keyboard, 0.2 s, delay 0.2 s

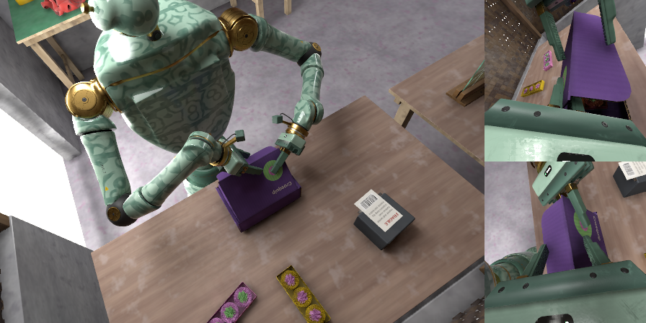R -79 777 462, 58 79 21, 50 -14 -86, 68. L -14 803 449, -58 38 -72, -32 71 63, 9. Base. Camera 945, -12 85 51, 99 14 0

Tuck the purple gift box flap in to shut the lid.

R> x1 L> s1 z42
